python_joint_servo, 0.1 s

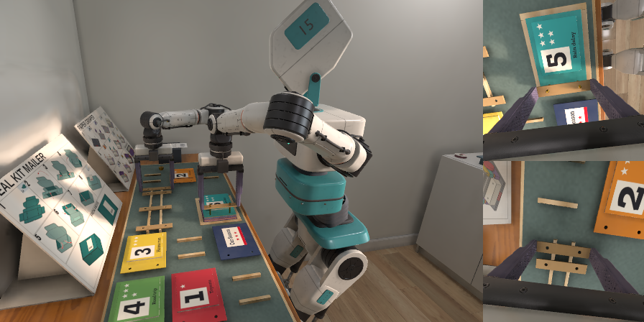R joints 91 17 -86 56 -92 94 -52, 596 -141 28, 0 0 -100, -100 -3 0, 105. L joints 121 29 -113 113 -67 74 167, 385 98 68, 0 0 -100, -100 -3 0, 105. Torso joints 306. Base. Camera 503 885 505, -21 -91 -35, -98 21 3
right.servo_j([1.583, 0.300, -1.497, 0.984, -1.606, 1.644, -0.916])
right.gripper.move(0.105)
left.servo_j([2.113, 0.506, -1.965, 1.973, -1.171, 1.300, 2.915])
left.gripper.move(0.105)
torso.move(0.306)
base.move(0.000, 0.000, 0.000)

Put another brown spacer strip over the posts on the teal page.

right.gripper.move(0.099)
left.servo_j([2.088, 0.503, -1.983, 1.983, -1.205, 1.271, 2.929])
left.gripper.move(0.099)
